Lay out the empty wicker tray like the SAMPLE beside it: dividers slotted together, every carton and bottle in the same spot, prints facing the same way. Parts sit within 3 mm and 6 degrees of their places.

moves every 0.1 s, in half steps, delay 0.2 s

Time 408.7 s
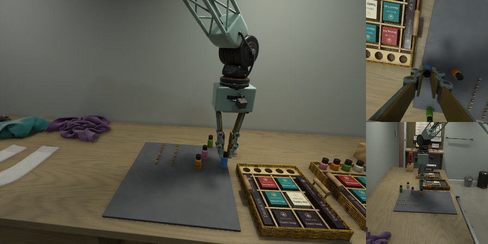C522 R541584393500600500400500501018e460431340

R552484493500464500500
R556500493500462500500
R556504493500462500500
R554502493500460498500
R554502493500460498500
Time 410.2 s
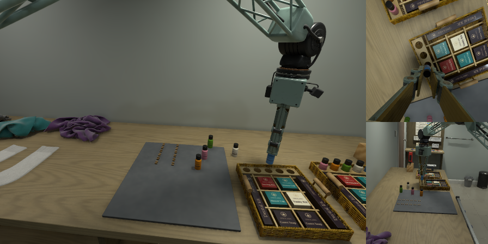C522 R583578387499600500450500413018e483458336

R556504493500462498500
R554504493500462498500
R546512493500468498500
R536522495500474498500
R522528498500484498500
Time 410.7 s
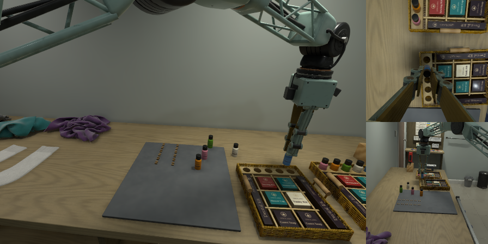C522 R597579386499600500483500401018e492475336

R510528500
R504516500
hold
hold
hold
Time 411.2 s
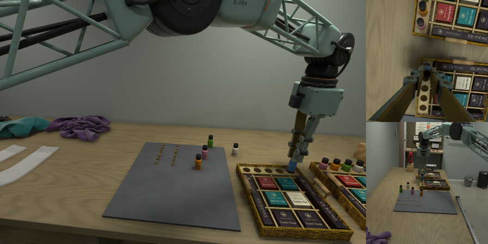C522 R600584385500600500490500400018e495480337

hold
R502502502500498500500
R502506502
R502510500
R500512500
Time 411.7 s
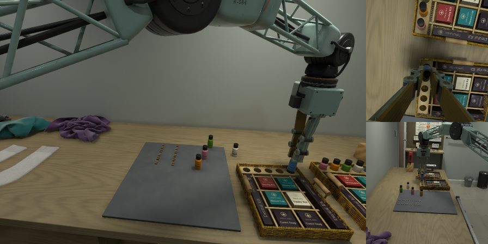C522 R600585386500600500491500400018e495481337

R500512500
R500512500
R500510500
R500510500
R500510500
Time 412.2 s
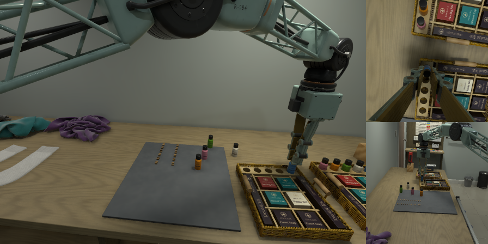C522 R600588385500600500491500400018e495482337

R500512500
R500510500
R500508500
R500504500
R502502500502500500510
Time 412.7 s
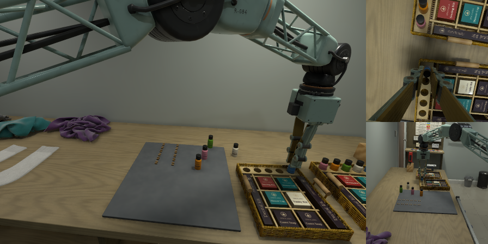C522 R600591385500600500491500400018e496483337

R502500500502500500506
hold
hold
R500500500
hold
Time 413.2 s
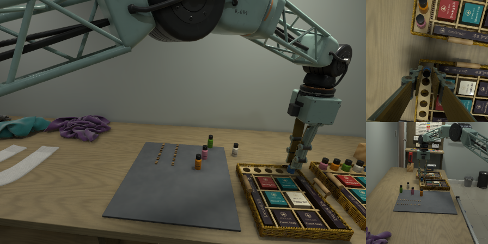C522 R601591385500600501491500400024e496483337

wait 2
R500484500
R498468502500500500506
R488454510
R474460520
R451474541
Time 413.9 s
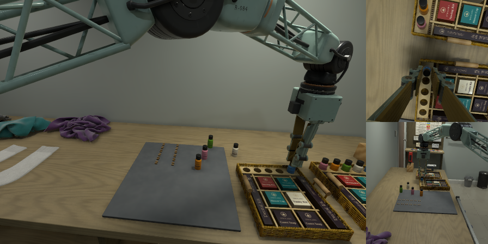C522 R600586386500600501491501400024e494479337

R429490557
R417500569498498500500
R415498569
R415498571
R415500571
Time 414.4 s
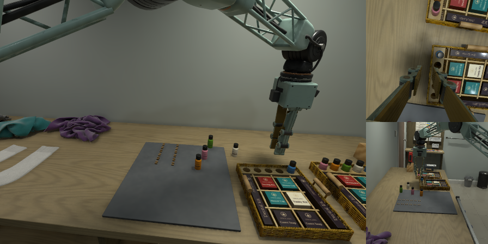C522 R584582399501600500492500400030e483464344

R417504569
R423506565
R441504549
R462502533
R482500512
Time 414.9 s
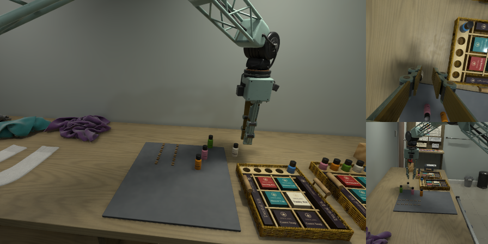C522 R562583417501600500492500400030e471455354

hold
R500500500
hold
R500504500
R500516500
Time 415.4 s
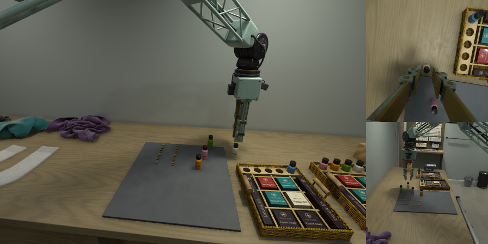C522 R559583420500600500492500400030e470455355

R500532502
R500540502
R500536500500502500500
R500524500
R500514500
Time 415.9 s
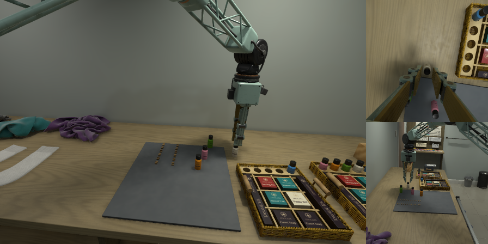C522 R559590420500600500491500400030e472459356

hold
hold
hold
R500500500500500500482
hold
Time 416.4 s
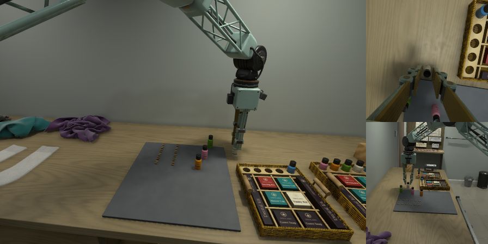C522 R559592420500600500491500400030e472459356

hold
hold
hold
hold
R500500500500500500492
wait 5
R500484500
R502466498500498500500
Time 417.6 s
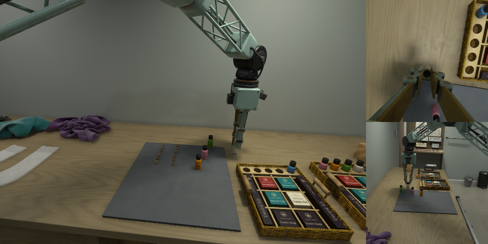C522 R559592420500600500491500400018e472459356

R512442488500494500500
R526436472500490500500
R545450449500484502500
R563474433500478502500
R573496423500474502500
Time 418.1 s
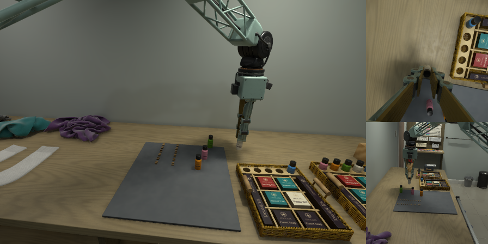C522 R564579414501600500498500400018e472454351

R575500419500472500500
R575502419500472498500
R571504423498472498500
R561510433498476498500
R549518447498482498500
